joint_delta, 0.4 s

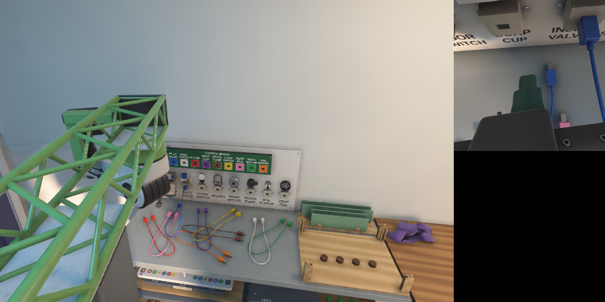R joints -53 85 118 97 -39 -38 -71, 893 41 85, 63 -10 -77, -10 -99 4, 0. Torso joints 538. Base. Camera -387 -212 930, 91 -4 -42, -4 -100 0

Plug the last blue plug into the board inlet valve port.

R597519530413345515613500 T497 B500500500
